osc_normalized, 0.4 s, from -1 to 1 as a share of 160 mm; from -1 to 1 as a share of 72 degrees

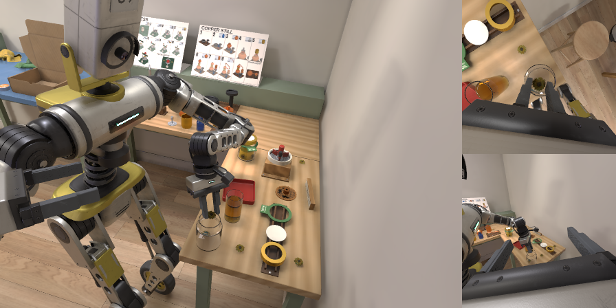R 258 -247 415, 44 89 -7, 88 -42 23, 110. L 342 51 126, 24 -14 -96, -51 -86 -1, 27. Base. Camera 616 -461 735, -34 75 -57, 88 46 9

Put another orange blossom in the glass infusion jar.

[0.000, 0.000, 0.000, 0.000, 0.000, 0.000, -1.00, -0.036, -0.023, -0.017, 0.001, -0.001, -0.009, 0.55, 0.000, 0.000, 0.000]
